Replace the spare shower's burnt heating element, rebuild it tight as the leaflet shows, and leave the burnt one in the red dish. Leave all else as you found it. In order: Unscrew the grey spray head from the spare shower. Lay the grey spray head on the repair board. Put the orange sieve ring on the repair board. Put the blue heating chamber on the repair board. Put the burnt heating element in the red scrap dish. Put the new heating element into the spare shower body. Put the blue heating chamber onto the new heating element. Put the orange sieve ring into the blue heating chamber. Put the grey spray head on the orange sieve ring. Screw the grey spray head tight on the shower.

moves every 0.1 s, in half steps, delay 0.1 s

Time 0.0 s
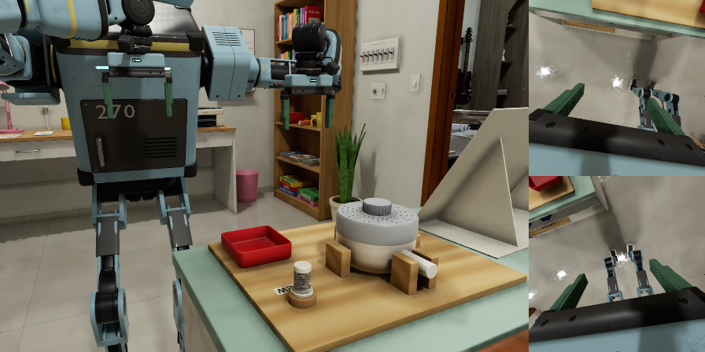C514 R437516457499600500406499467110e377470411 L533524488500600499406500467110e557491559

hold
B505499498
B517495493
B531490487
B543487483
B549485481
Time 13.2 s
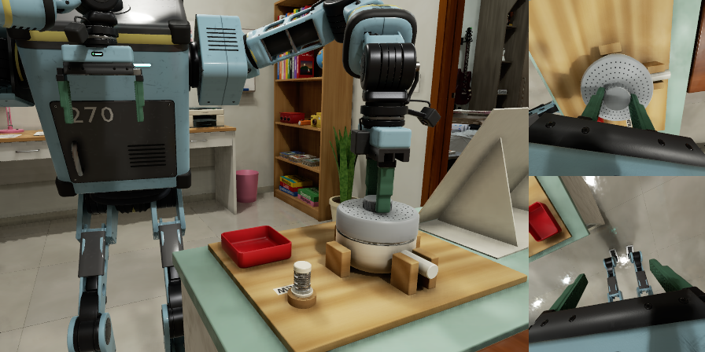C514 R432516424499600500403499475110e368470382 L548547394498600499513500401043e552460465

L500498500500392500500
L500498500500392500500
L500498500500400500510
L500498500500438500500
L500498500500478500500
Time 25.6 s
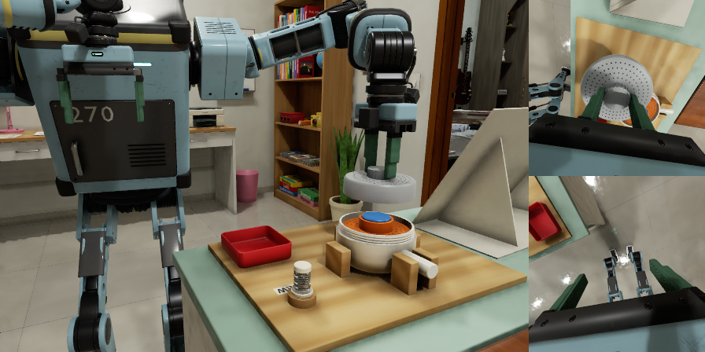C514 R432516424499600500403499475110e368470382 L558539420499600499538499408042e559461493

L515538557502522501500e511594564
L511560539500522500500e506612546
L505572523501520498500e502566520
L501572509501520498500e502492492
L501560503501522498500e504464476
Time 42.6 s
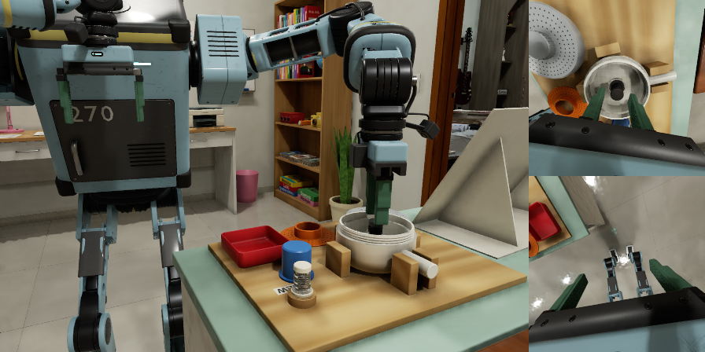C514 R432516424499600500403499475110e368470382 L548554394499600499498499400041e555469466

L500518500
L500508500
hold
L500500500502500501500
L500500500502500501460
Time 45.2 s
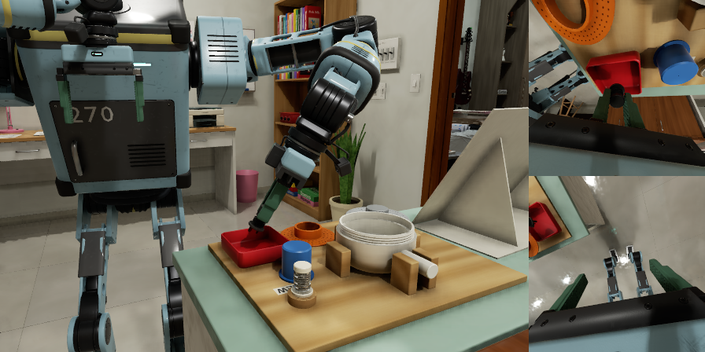C514 R432516424499600500403499475110e368470382 L500556405447585501499500400023e557476469

L496532501499500523500
L497518501500500515500
L500508500
hold
hold
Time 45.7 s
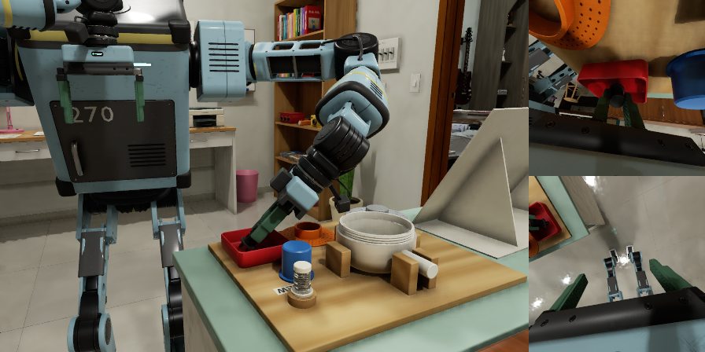C514 R432515424499600500403499475110e368470382 L498563405432574501499500400023e557484468

hold
L500500500500500500500
hold
hold
hold
L500500500500500500518
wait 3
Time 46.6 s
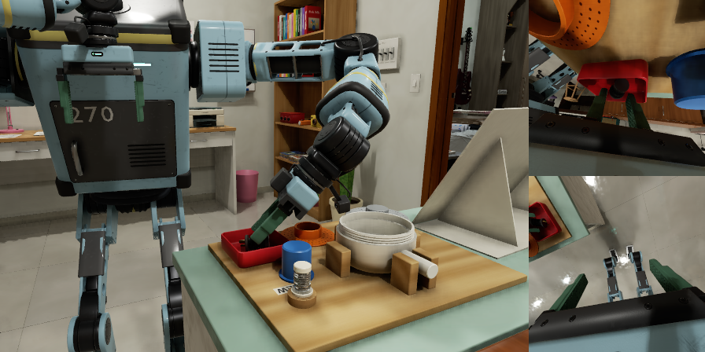C514 R432516424499600500403499475110e368470382 L498563405432573501499500400040e558484469

L503494499500500494500
L506476496500500481500
L511460480500500473500
L518454456500500468500
L528462433500500466500
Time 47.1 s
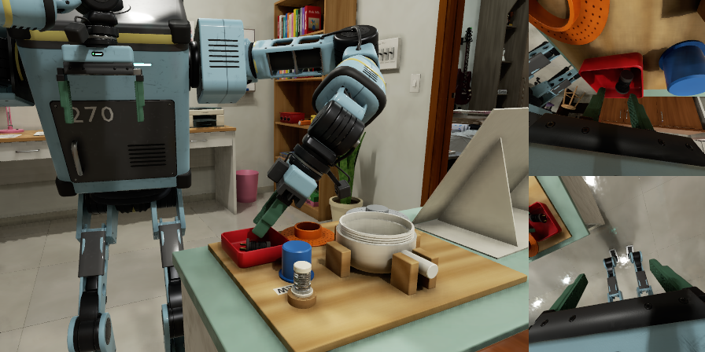C514 R432516424499600500403499475110e368470382 L499560404439579501499500400041e557478467

L534480421500500466500
L535496417500500468500
L534502414500500468500
L534502414498498468500
L535500419498500466500e449500435
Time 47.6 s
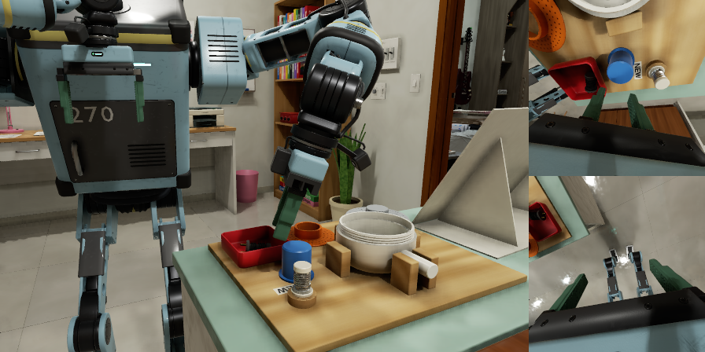C514 R432516424499600500403499475110e368470382 L508554382469595501498500400041e546469449

L531500430500500466500e456514446
L524504451500500468500e471522459
Re501502498 L515506471498500472500e486530479
Re501502498 L508506488e496524492
L503500497499500496500e501510498
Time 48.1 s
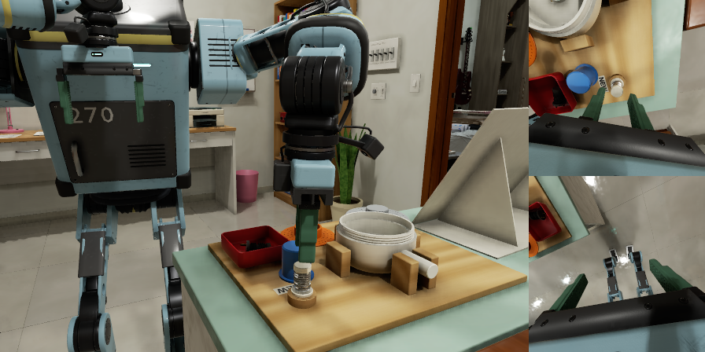C514 R432516424499600500403499475110e368470382 L514555366495600500498500400041e536473436

hold
hold
hold
L499508502
L497520501
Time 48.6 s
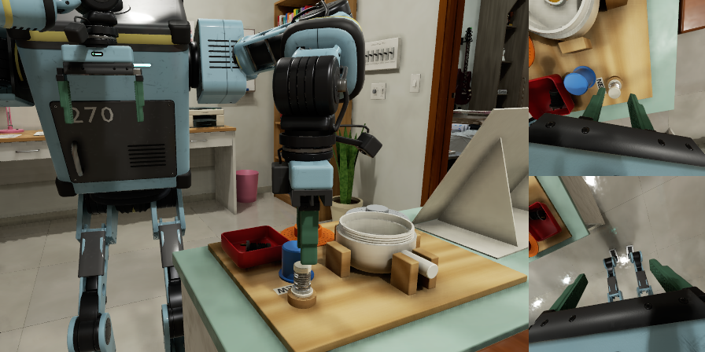C514 R432516424499600500403499475110e368471382 L515555365499600500498500400041e536474436

L495530503
L495536503e501522498
L495530503e501522498
L497518501e502516501
L500508500
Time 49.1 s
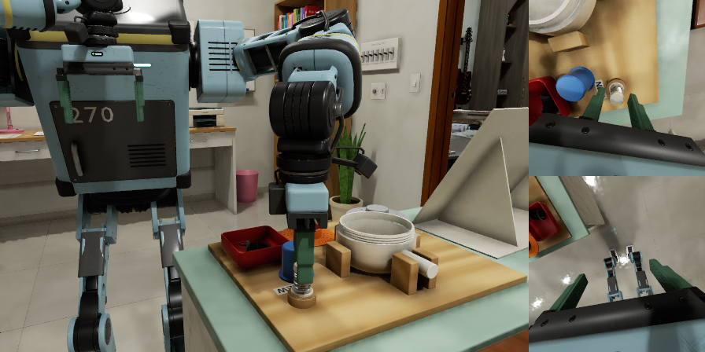C514 R432516424499600500403499475110e368471382 L514562366499600500498500400041e536478435

hold
hold
L500500500500500500460
hold
hold
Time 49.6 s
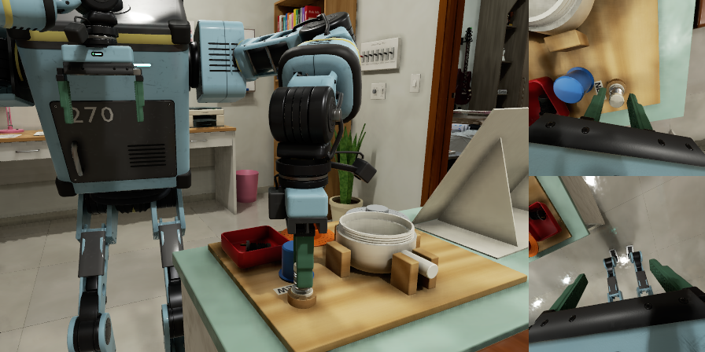C514 R432516424499600500403499475110e368471382 L514564366499600500498500400031e536480435

hold
hold
hold
L498476499
L501450503500498500500
L515426513
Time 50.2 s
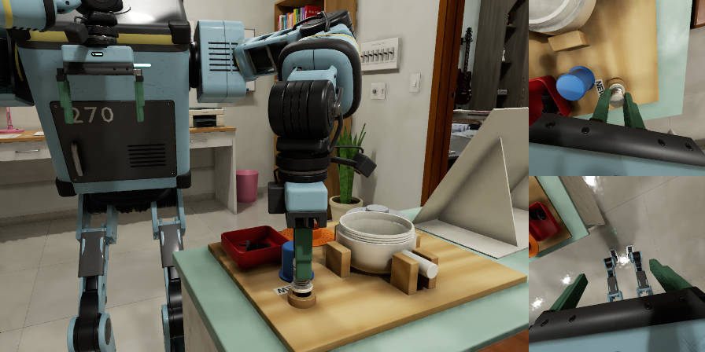C514 R432516424499600500403499475110e368471382 L514560366499600500498500400023e536478435

L531416527500498500500
L552430546499498502500
L569458560
L577482567
L577496567502498501500e546506573
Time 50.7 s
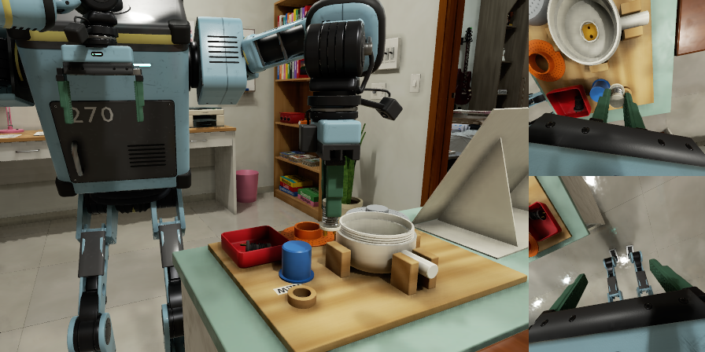C514 R432516424499600500403499475110e368471382 L527543377499600499500499400023e546469449

L576502564e541516570
L573504561
L559518551
L543534537500498500500
L523546520
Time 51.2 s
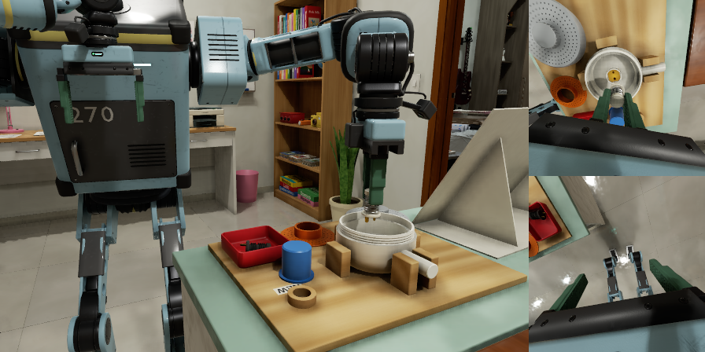C514 R432516424499600500403499475110e368471382 L545544392499600499501499400023e556472468

L508548507
L502536501501498498500
L500520500
L499508497
hold
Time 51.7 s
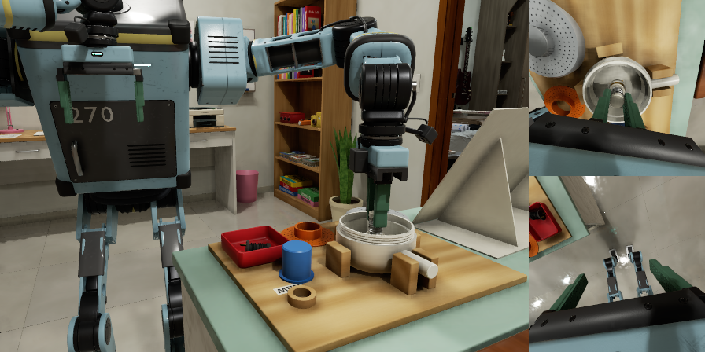C514 R432516424499600500403499475110e368471382 L548555394500600499503499400023e557475468

L500500500
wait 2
L500500500
L500502500
L500504500
L500508500
L500508500
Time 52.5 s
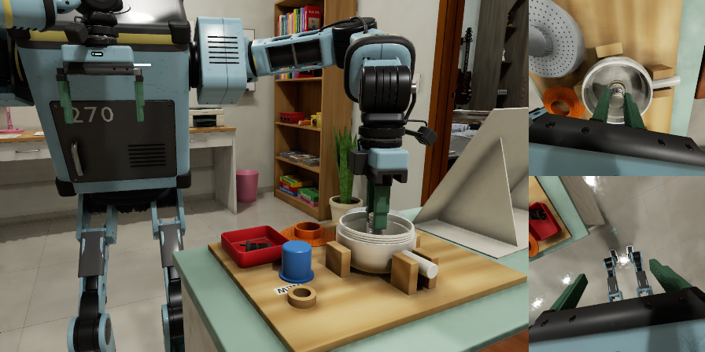C514 R432516424499600500403499475110e368471382 L548555394500600499503499400023e557475468

L500510500502500501500
L500508500
L500508500
L499508502
L499508502
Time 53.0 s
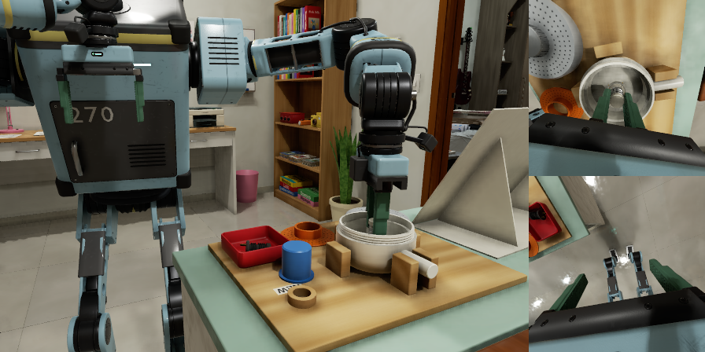C514 R432516424499600500403499475110e368471382 L548558394499600500503500400023e556476467

hold
hold
L500500500500500500500
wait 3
L500500500500500500518
hold
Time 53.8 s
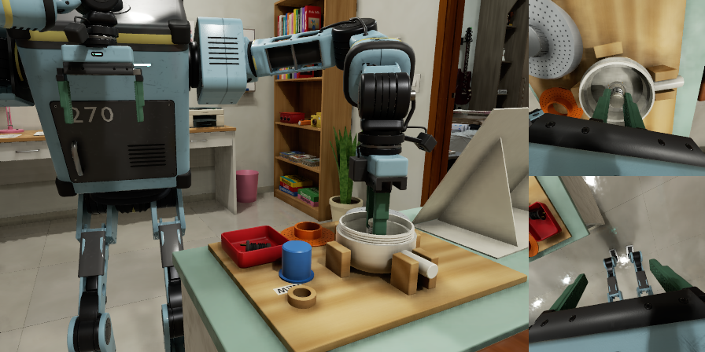C514 R432516424499600500403499475110e368471382 L548558394500600499503499400023e556476467

hold
hold
hold
hold
L500494500
L500480500499500502500
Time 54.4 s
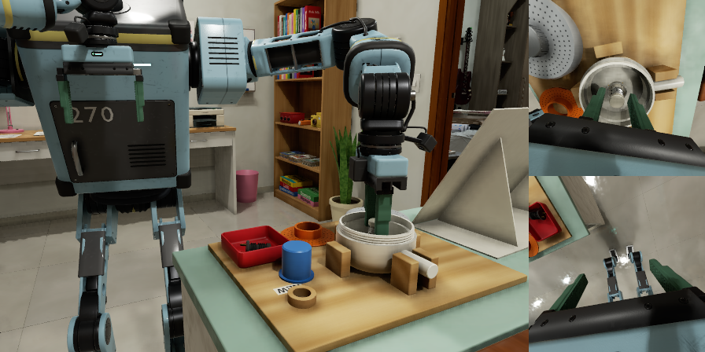C514 R432516424499600500403499475110e368471382 L548558394500600500503500400041e556476467

L499468502
L494470500
L479478493500500500521
L450490484
L424496476
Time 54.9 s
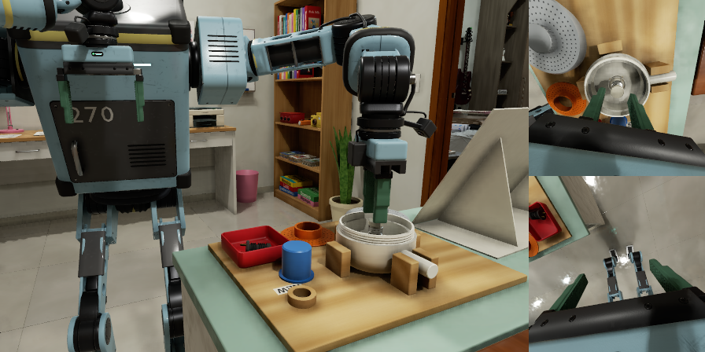C514 R432515424499600500403499475110e368471382 L546551394499600499503499400046e557473468

L410500473
L408504473e477494453
L410516473e473500447
L421524477e472502449
L444522484e480506464
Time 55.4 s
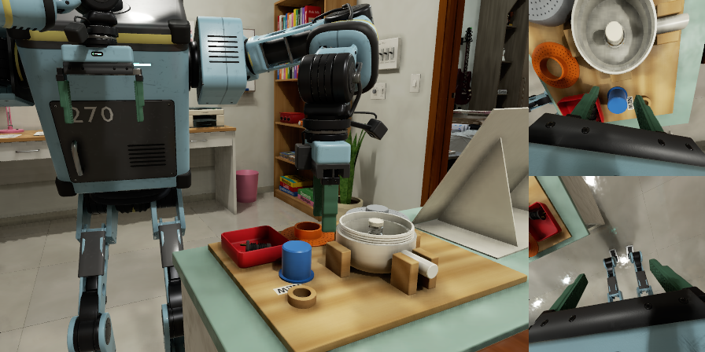C514 R432516424499600500403499475110e368471382 L523553387499600500503500400062e550471455

L468514490498500499500e488504479
L487508496e496504492
hold
hold
hold
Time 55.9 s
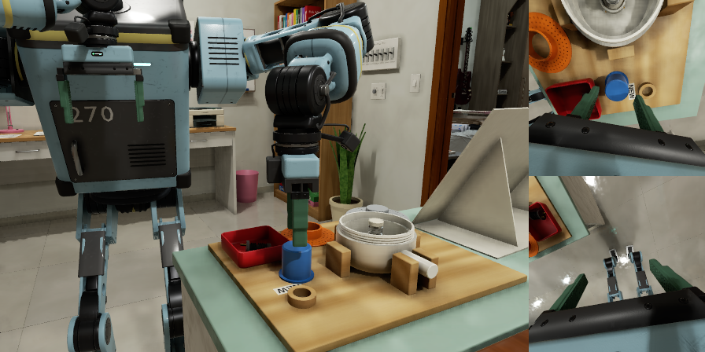C514 R432516424499600500403499475110e368470382 L514556385499600499503499400062e547472450

L500508500
L500518500
L500530500
L500536500
L500530500
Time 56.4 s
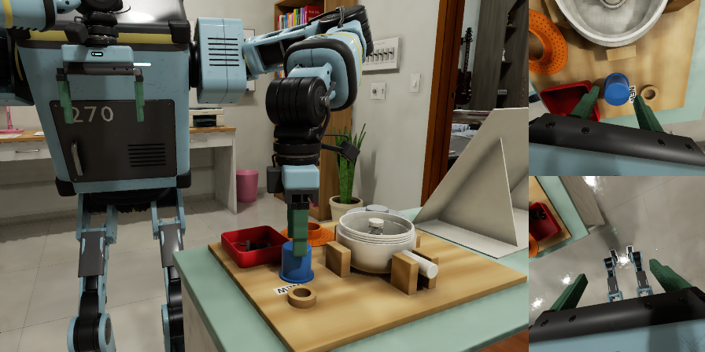C514 R432516424499600500403499475110e368470382 L514561385499600499503499400062e547474449

L500518500
L500508500
hold
hold
L500500500500500500460
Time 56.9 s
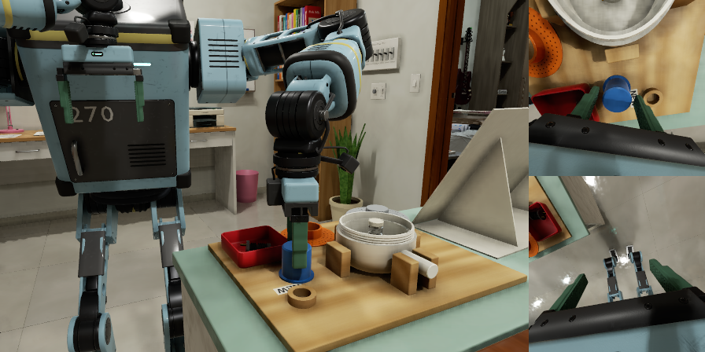C514 R432516424499600500403499475110e368470382 L514565385499600499503499400062e546476448

L500500500500500500460
L500500500500500500460
L500500500500500500490
L500500500500500500490
L500500500500500500490
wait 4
L500478500
L500452500
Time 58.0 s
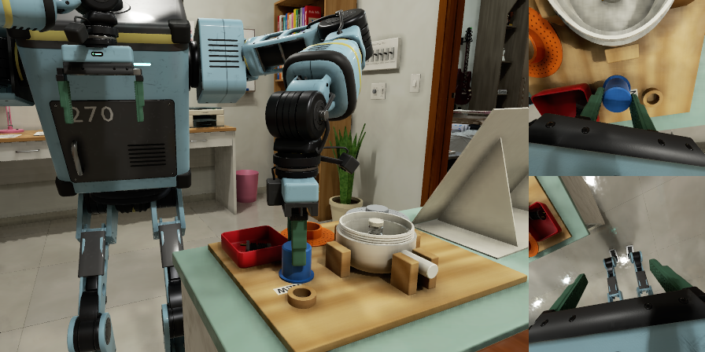C514 R432516424499600500403499475110e368470382 L514565385499600499503499400045e546476448

L502424501
L511410506
L534424511e517476537
L558450516501500503500e524496543
L575476522
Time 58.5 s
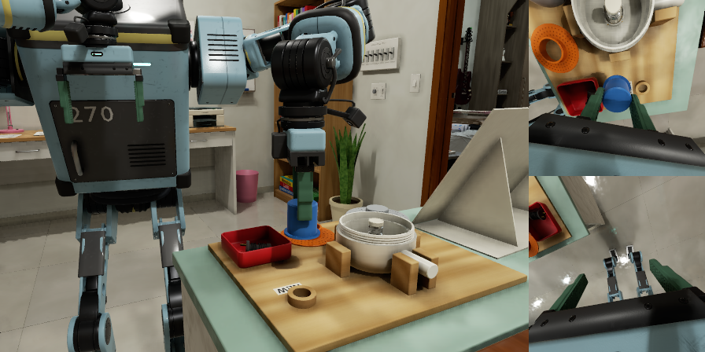C514 R432516424499600500403499475110e368471382 L518546386500600499502499400045e549468454

L581494524
L583500522
L581502524
L571502521
L558504516
